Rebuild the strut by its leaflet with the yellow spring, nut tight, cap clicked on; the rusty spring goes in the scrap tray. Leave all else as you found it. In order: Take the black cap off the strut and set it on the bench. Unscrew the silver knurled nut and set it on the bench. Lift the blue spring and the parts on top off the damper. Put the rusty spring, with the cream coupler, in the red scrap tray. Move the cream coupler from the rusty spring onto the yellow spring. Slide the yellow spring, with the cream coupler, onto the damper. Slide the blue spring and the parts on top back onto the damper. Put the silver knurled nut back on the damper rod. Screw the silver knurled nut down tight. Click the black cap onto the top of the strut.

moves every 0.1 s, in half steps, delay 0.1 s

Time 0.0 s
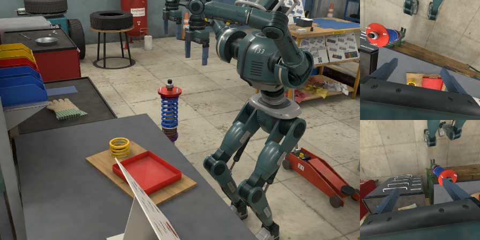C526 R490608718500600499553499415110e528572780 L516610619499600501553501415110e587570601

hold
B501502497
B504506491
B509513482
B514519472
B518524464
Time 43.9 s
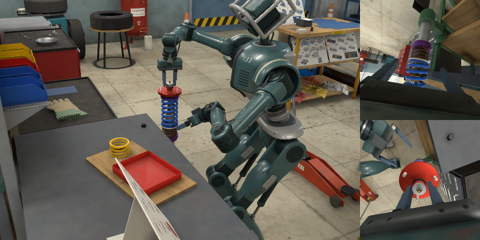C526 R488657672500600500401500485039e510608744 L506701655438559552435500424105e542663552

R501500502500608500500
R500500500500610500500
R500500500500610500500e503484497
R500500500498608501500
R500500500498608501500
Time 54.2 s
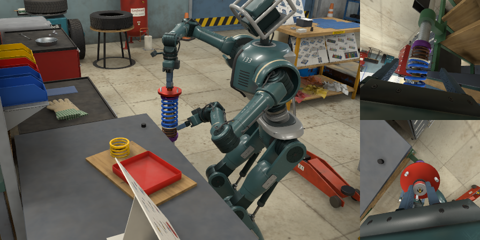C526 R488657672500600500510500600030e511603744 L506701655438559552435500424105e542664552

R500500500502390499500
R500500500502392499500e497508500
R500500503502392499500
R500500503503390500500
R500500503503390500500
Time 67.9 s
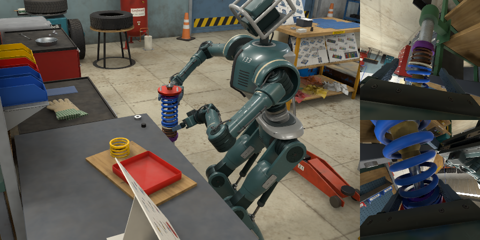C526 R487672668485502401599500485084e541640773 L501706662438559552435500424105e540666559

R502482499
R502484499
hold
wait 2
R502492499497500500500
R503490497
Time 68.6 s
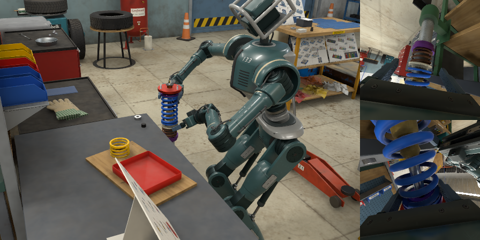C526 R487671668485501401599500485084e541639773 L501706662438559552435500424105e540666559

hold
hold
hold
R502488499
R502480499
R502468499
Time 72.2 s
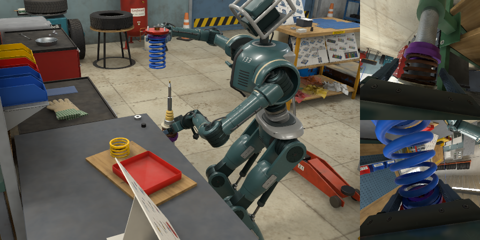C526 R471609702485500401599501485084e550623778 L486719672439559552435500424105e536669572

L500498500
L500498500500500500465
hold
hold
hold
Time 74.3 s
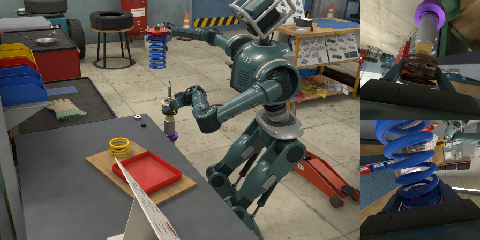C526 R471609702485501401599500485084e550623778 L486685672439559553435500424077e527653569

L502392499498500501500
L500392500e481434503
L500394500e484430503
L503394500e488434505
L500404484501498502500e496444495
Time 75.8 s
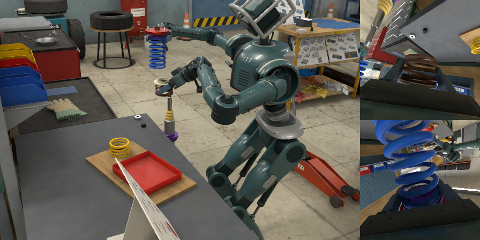C526 R471609702485501401599500485084e550623778 L479646622424559527467500406077e541629537

L491520393501478502500e565506447
L492520394500478500500e567506449
L489522394500478500500e563508460
L489522394500480500500e566506463
L491522393500480500500e565500466
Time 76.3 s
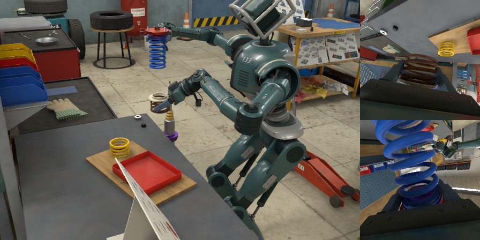C526 R471609702485501401599500485084e550623778 L476652595420559513485500401077e556631526

L491522393500478500500
L490522396498480501500
L490524396498480501500
L490526396501480502500
L490524396501482502500
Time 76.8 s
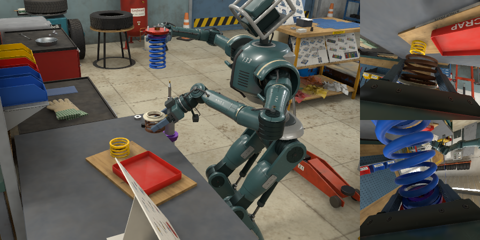C526 R471609702485501401599500485084e550623778 L473659566419559497504500400077e572632518

L492522394500482500500
L493524396500480500500e530492493
L492530397500480500500
L493538411498484501500
L497550437500490500500
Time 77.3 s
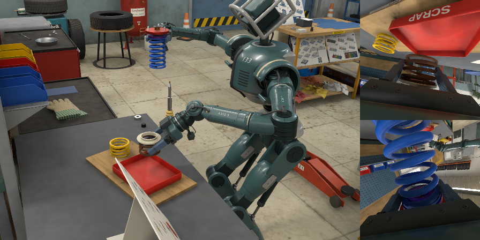C526 R471609702485501401599500485084e550623778 L471667537421559483521500402077e582631516

L500552463501494502500
L501550486
L503540497
L503526500
L503512500
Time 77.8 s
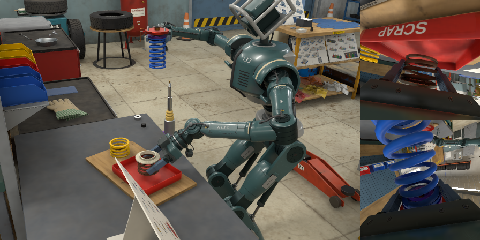C526 R471609701485501401599500485084e550623778 L470681530422559480525500403077e583634516

hold
L503498500
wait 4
L503496500
L506496500
hold
L503496500
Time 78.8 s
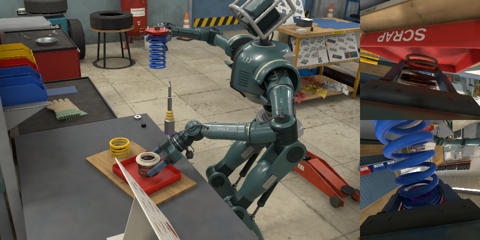C526 R471609701485501401599500485084e550623778 L471682530422559480525500403077e583635516

hold
hold
L502502499
L502506499
L503508500
L503508500
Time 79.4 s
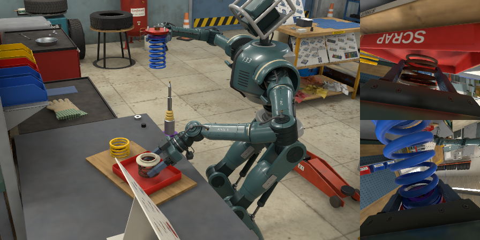C526 R471609701485501401599500485084e550623778 L471683530422559480525500403077e583635516

L502508499
L502508499
L503508500
L503508500
L502508499
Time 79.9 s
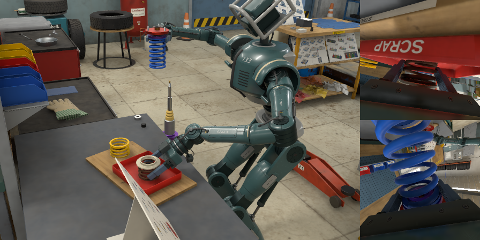C526 R471609701485501401599500485084e550623778 L471686530422559480525500403077e582636517

L502508499
R502492499 L503498500
hold
hold
R504490499
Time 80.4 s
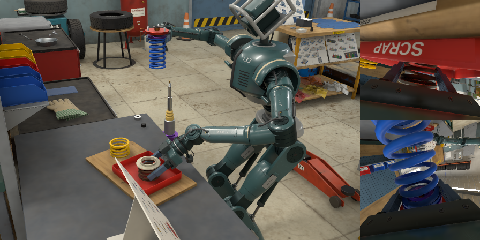C526 R471609701485501401599500485084e550623778 L471686530422559480525500403077e582637517

hold
L502498499
L502498499500500500523
hold
hold
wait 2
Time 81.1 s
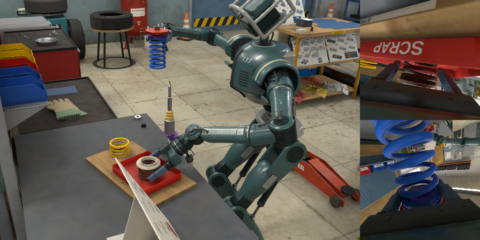C526 R471609701485501401599500485084e550623778 L471686530422559480525500403099e582637517

hold
L502498499
L502490499
L502480499
L503470500
L502468499
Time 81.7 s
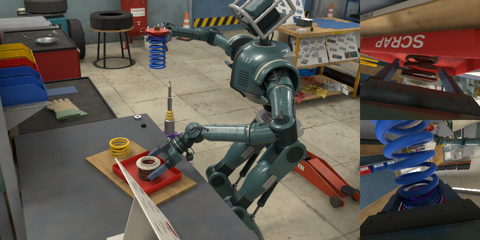C526 R471609701485501401599500485084e550623778 L471683530422559480525500403100e582636517

L502474499
L503484500
L502492499
hold
hold
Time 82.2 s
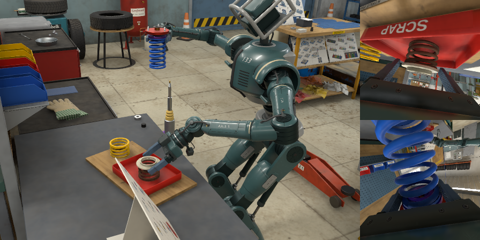C526 R471609701485501401599500485084e550623778 L471678530422559480525500403100e583634516

L502500499500500500478
hold
hold
hold
hold
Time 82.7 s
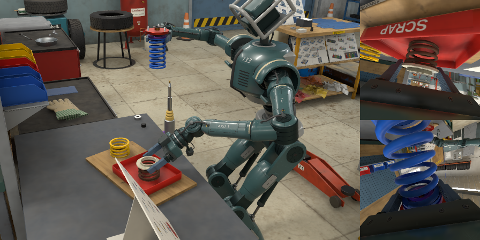C526 R471609701485501401599500485084e550623778 L471678530422559480525500403085e583634516

hold
L503498500500500500493
L503494500
L502486499
L498466501
L494444508
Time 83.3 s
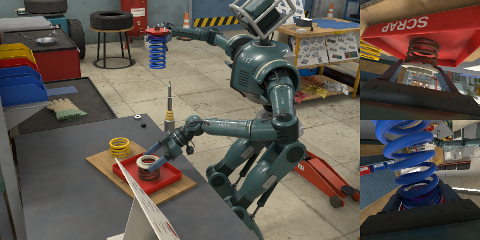C526 R471609701485501401599500485084e550623778 L471676530422559480525500403085e583634516

L476452531500494500500
L454476560500488500500
L440492574498484501500e398520534
L437500577498484501500
L438500579498486501500
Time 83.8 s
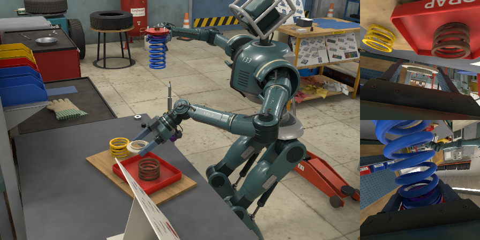C526 R471609701485501401599500485084e550623778 L459668544424559473534500406085e569636520

L438502579500486500500
L438502579501486502500
L438502579500486503500
L449504567498488501500e429502571
L465508548500492500500
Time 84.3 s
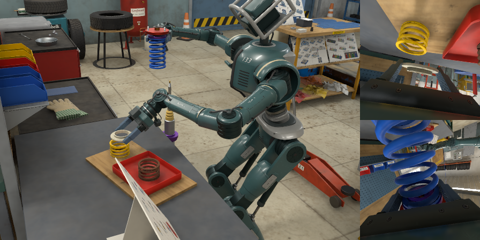C526 R471609701485501401599500485084e550623778 L441670565428559463546500411085e542641538

L481508524500496500500
L495510507500498500500
L501506502
hold
hold
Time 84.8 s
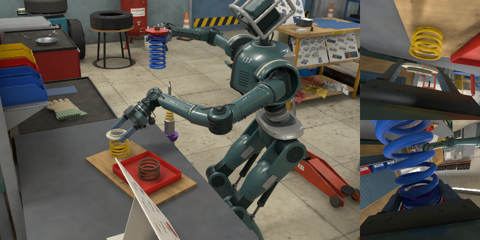C526 R471609701485501401599500485084e550623778 L437672570430559460549500413085e535642546

hold
L503502497
L506506498
L506508498
L506508498
L507508499
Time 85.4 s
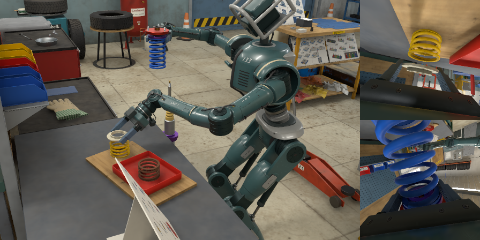C526 R471609701485501401599500485084e550623778 L438674570430559460549500413085e536642546

L507508499
L504508499
L504510499
L504510499
L502508499
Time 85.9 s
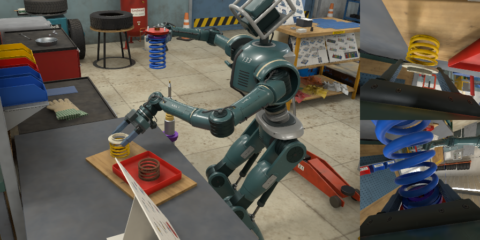C526 R471609701485501401599500485084e550623778 L439677570430559460549500413085e537644546

L502508499
L503510500
L503508500
L500508500
L500510500
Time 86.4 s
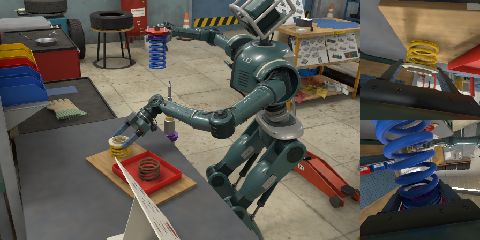C526 R471609701485501401599500485084e550623778 L439680570430559460549500413085e537645546

R502492499 L502498499
R502494499
L502498499
hold
hold
hold
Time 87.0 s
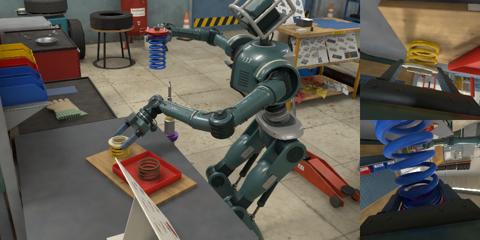C526 R471609701485501401599500485084e550623778 L439680570430559460549500413085e537646546

L502498499500500500515
hold
hold
L503498500501500502500
hold
L502504499
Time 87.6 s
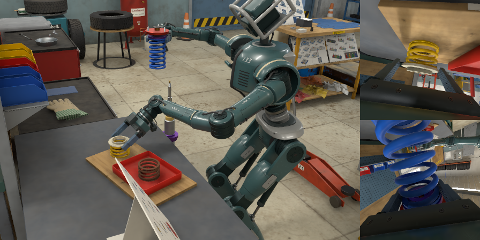C526 R471609701485501401599500485084e550623778 L439680570430559460549500413100e537646546

L502512499
L503522500
L503530500
L503528500
L503520500
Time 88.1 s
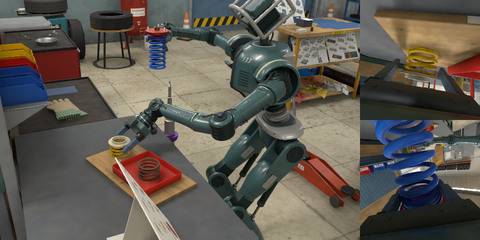C526 R471609701485501401599500485084e550623778 L439685570430559460549500413100e537648547

L502508499
L502502499
hold
hold
L503498500500500500470
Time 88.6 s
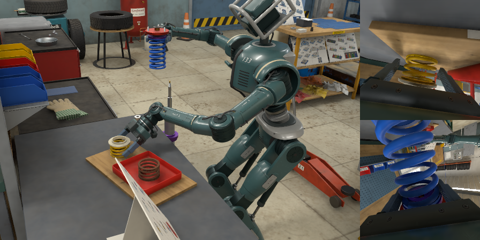C526 R471609701485501401599500485084e550623778 L439688570430559460549500413100e538649547

hold
L502498499
hold
hold
hold
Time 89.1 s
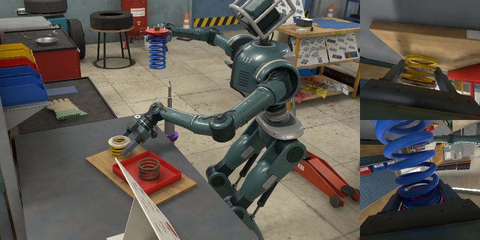C526 R471609701485501401599500485084e550623778 L439688570430559460549500413077e538649547

L502498499500500500492
L502494499
L502488499
L502466499
L502436499
L506416510500502503500e494462490
L515408527498506501500
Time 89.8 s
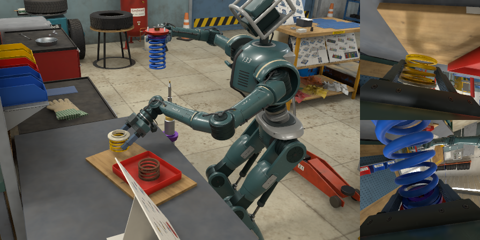C526 R471609701485501401599500485084e550623778 L440678570430559460549500413077e537647546

L524420550500514500500
L534440574500524500500
L541456589500530500500
L543462594500532500500e496486501
L546464598500532500500e493484504
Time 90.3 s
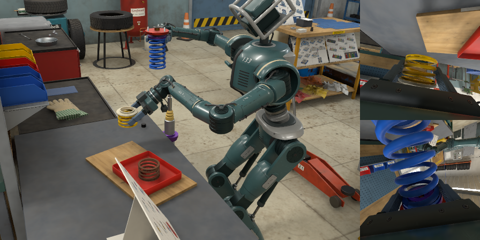C526 R471609701485501401599500485084e550623778 L447661589423559475531500405077e536640545

L546464598500532500500e486486514
L546466598501532502500e484488519
L546466598501534502500e484488519
L547466596500536500500e484488519
L547464596500536500500e481484524
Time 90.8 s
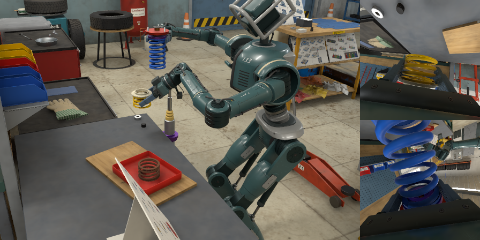C526 R471610701485501401599500485084e550623778 L459652616419559500500500400077e533636548

L545466593501536502500
L544470589501536502500
L544472583500536500500
L543474579500536500500
L542476580501536502500
